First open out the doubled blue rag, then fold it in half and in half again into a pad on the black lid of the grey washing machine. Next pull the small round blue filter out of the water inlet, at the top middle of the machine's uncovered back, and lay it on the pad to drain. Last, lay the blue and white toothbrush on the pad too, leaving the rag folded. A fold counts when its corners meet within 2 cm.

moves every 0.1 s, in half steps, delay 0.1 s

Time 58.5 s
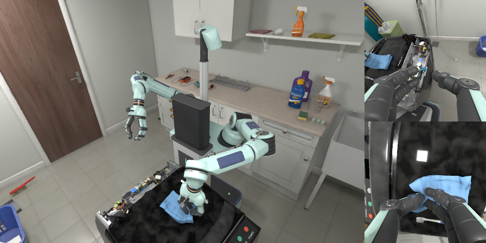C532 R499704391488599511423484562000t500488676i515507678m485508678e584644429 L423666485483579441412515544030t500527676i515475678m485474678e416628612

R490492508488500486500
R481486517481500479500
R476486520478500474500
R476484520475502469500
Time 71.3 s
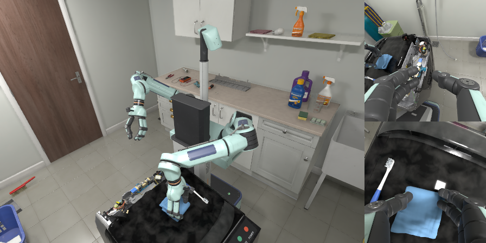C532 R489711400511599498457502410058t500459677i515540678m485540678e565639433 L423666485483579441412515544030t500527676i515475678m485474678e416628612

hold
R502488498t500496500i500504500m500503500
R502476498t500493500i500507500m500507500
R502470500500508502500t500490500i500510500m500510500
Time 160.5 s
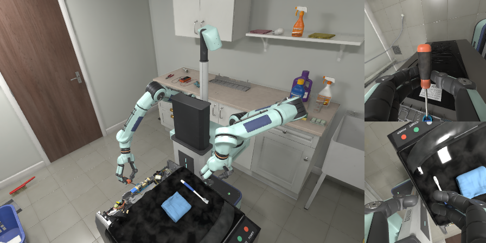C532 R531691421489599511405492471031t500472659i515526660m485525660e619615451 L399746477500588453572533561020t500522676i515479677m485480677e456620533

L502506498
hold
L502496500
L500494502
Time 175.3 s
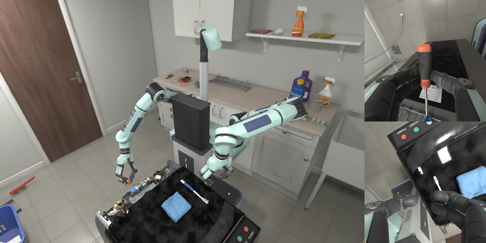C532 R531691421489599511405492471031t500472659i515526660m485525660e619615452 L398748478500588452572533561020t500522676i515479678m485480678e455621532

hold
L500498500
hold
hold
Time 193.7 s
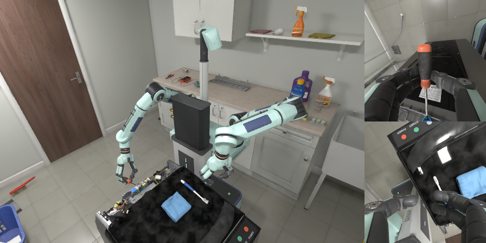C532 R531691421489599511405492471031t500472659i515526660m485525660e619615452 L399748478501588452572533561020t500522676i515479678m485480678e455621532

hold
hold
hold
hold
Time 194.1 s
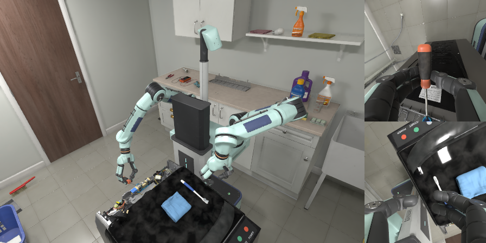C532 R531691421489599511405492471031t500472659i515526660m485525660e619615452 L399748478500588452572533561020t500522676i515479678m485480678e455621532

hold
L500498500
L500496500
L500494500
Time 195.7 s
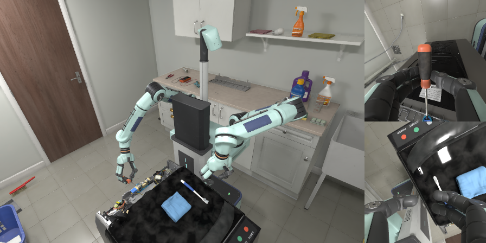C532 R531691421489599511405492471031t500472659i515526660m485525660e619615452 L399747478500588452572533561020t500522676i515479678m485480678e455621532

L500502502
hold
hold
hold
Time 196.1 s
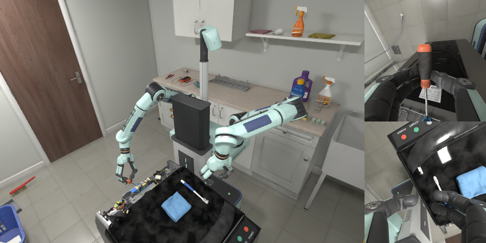C532 R531691421489599511405492471031t500472659i515526660m485525660e619615452 L399748478500588452572533561020t500522676i515479678m485480678e455621532

hold
L500508500493500495500e488512498
L502518498488500488500i500517493m500512496e476526496
L503522496484500485500e472534495
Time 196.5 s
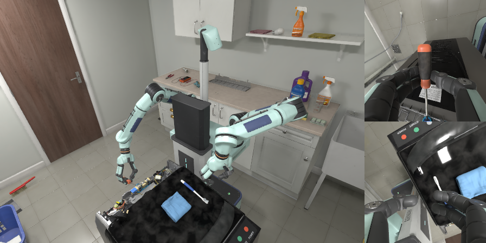C532 R531690421489599511405492471031t500472659i515526660m485525660e619615452 L399749478503586450573533560020t500522676i515479678m485480678e454622532

L505522495484500485500e472534495
L507520495485500483500e472536495
L509520493485500483500e474538496
L507522493484500485500e474540496
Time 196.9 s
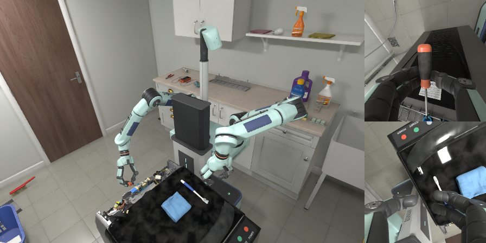C532 R531690421489599511405492471031t500472659i515526660m485525660e619615451 L400753477512580441577530556020t500522676i515479677m485480678e449629531

L507518493486500485500e476538498
L505510497492500490500e484524499
L502504500
L500498500498500500500
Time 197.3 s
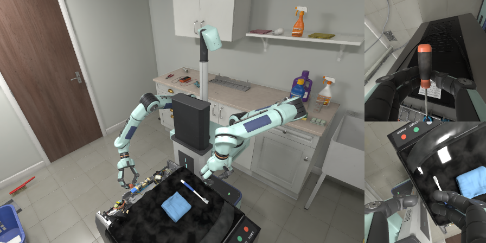C532 R531690421489599511405492471031t500472659i515526660m485525660e619615452 L402756475519574435579528554020t500522676i515479677m485480678e444636530

hold
hold
hold
L504498499
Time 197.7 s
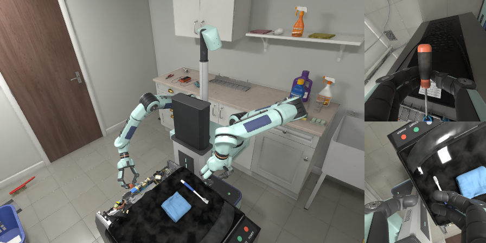C532 R531691421489599511405492471031t500472659i515526660m485525660e619615451 L402756475519573434579528554020t500522676i515479677m485480678e444637530

L507498497
L505496497
hold
L500496500
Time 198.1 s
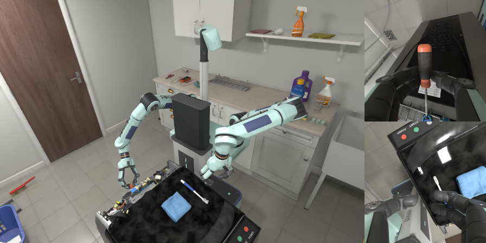C532 R531691421489599511405492471031t500472659i515526660m485525660e619615451 L402756475519573434579528554020t500522676i515479677m485480678e445636530

hold
hold
L500498502
hold
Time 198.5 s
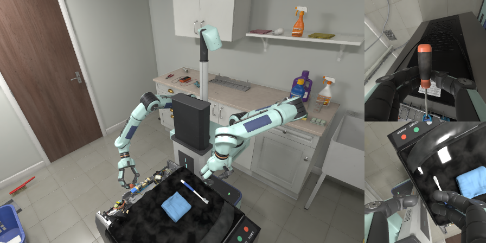C532 R531691421489599511405492471031t500472659i515526660m485525660e619615451 L402756475519573434579528554020t500522676i515479677m485480678e445636530

hold
hold
hold
hold
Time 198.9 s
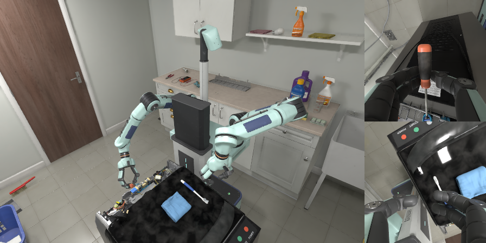C532 R531691421489599511405492471031t500472659i515526660m485525660e619615451 L402755475519573434579528554020t500522676i515479677m485480678e445636530

L498498502
hold
hold
hold
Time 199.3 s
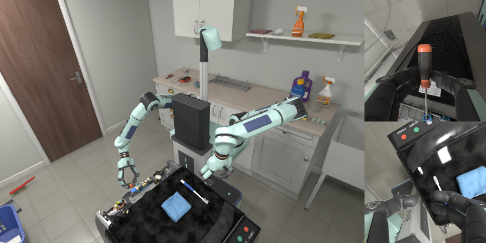C532 R531691421489599511405492471031t500472659i515526660m485525660e619615451 L402755475519573434579528554020t500522676i515479677m485480678e445636530

hold
hold
hold
L500500502
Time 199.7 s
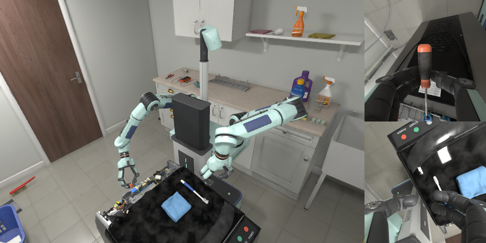C532 R531691421489599511405492471031t500472659i515526660m485525660e619615451 L402755475519573434579528554020t500522676i515479677m485480678e445636530

L498502502
L498504502
L498504502
hold
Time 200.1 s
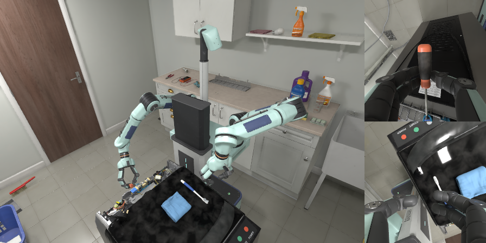C532 R531691421489599511405492471031t500472659i515526660m485525660e619615451 L402756475519573434579528554020t500522676i515479677m485480678e444636530

L500500500
hold
hold
hold
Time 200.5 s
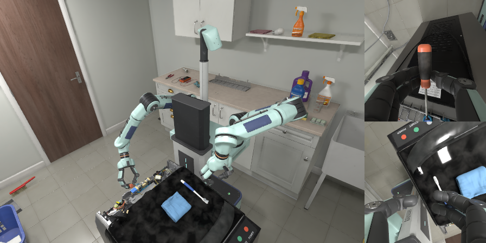C532 R531691421489599511405492471031t500472659i515526660m485525660e619615451 L402756475519573434579528554020t500522676i515479677m485480678e444636530

L502498500
L504498499
hold
L500496498
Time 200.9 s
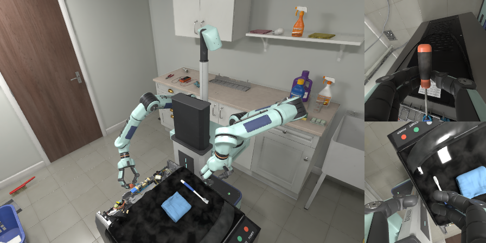C532 R531691421489599511405492471031t500472659i515526660m485525660e619615451 L402756475519573434579528554020t500522676i515479677m485480678e444636530

L500496500
L500496502
hold
L498498502
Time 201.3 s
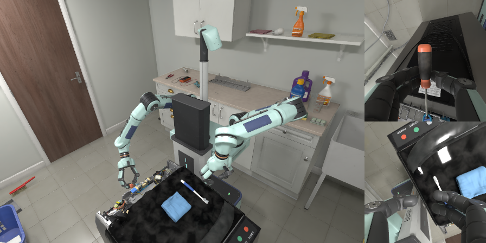C532 R531691421489599511405492471031t500472659i515526660m485525660e619615451 L402755475519573434579528554020t500522676i515479677m485480678e445636530

hold
L500498502
hold
hold
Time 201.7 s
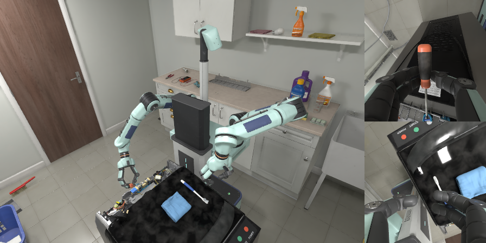C532 R531691421489599511405492471031t500472659i515526660m485525660e619615451 L402755475519573434579528554020t500522676i515479677m485480678e444636530

hold
hold
hold
L498500500
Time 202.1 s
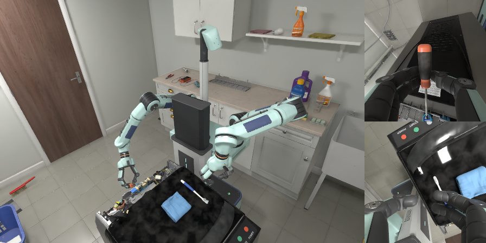C532 R531691421489599511405492471031t500472659i515526660m485525660e619615451 L402755475519573434579528554020t500522676i515479677m485480678e444635530

L498502502
L498504502
L500504502
L500502500
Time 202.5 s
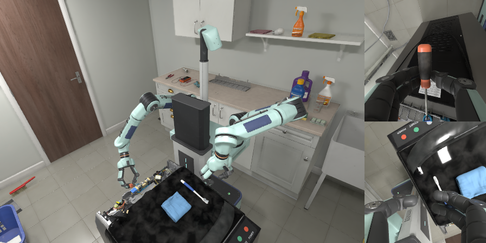C532 R531691421489599511405492471031t500472659i515526660m485525660e619615451 L402756476519573434579528554020t500522676i515479677m485480678e444636530

hold
hold
hold
hold
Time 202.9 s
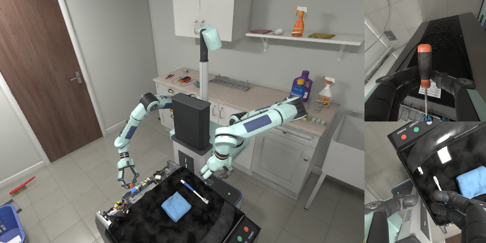C532 R531691421489599511405492471031t500472659i515526660m485525660e619615451 L402756476519573434579528554020t500522676i515479677m485480678e444636530

L500500500
L500502498
L502502498
hold
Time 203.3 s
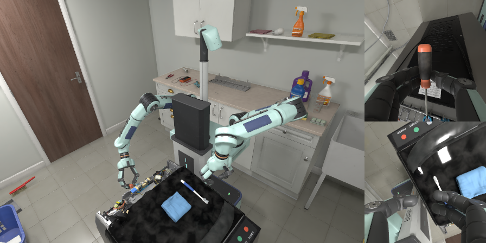C532 R531691421489599511405492471031t500472659i515526660m485525660e619615451 L402757475519573434579528554020t500522676i515479677m485480678e444637530

hold
hold
L500500500
hold
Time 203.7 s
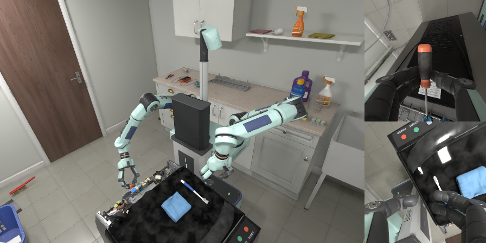C532 R531691421489599511405492471031t500472659i515526660m485525660e619615451 L402757475519573434579528554020t500522676i515479677m485480678e444637530

hold
L500496500
L502494500
hold
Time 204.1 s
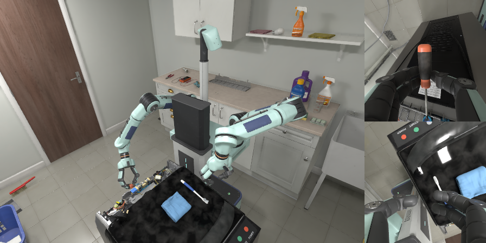C532 R531691421489599511405492471031t500472659i515526660m485525660e619615451 L402756475519573434579528554020t500522676i515479677m485480678e444637530

L500496500
hold
L500496500
hold
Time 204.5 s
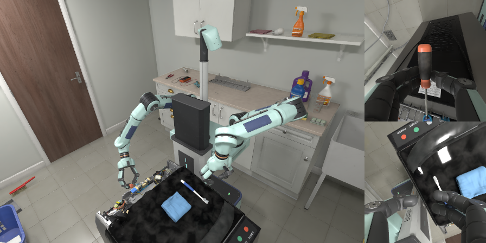C532 R531691421489599511405492471031t500472659i515526660m485525660e619615451 L402756475519573434579528554020t500522676i515479677m485480678e444636530

L500498502
hold
L498500502
hold
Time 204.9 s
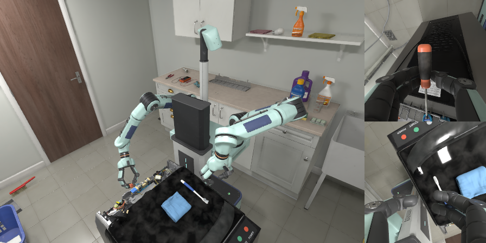C532 R531691421489599511405492471031t500472659i515526660m485525660e619615451 L402755475519573434579528554020t500522676i515479677m485480678e444636530

hold
L500498502
hold
hold
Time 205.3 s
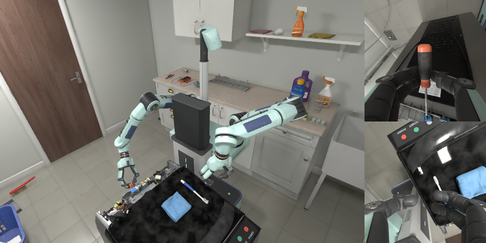C532 R531691421489599511405492471031t500472659i515526660m485525660e619615451 L402755475519573434579528554020t500522676i515479677m485480678e444636530

hold
L500502500
hold
L500502500
